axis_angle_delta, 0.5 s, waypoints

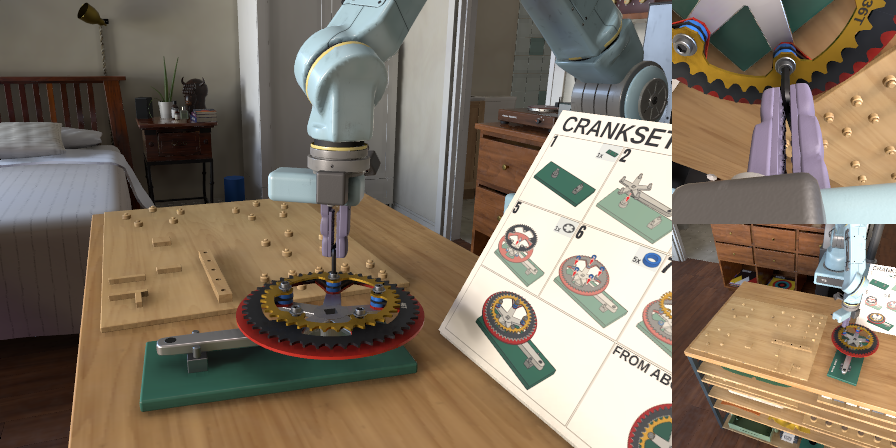R 597 130 941, 2 1 -100, 84 -54 1, 4. Base. Camera 822 714 1156, -34 -89 -29, -93 35 1

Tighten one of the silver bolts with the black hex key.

position: -0.1 0.6 0.0; rotation: 0.00 0.01 -1.00 57.5; gripper: 0.0
base: 0.0 -0.1 0.0
